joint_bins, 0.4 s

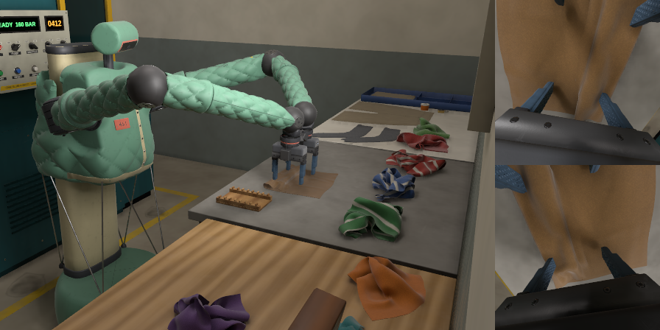R joints 111 16 -116 86 -69 72 149, 833 56 826, 0 0 -100, 100 6 0, 87. L joints 112 38 -117 97 106 -75 -33, 825 181 823, -1 0 -100, -100 -6 1, 87. Torso joints 459. Base. Camera 1478 -1346 1393, -47 82 -32, 86 51 2

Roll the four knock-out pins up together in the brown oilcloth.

127 127 128 125 128 129 127 202 127 127 129 126 128 128 127 201 128 128 128 128
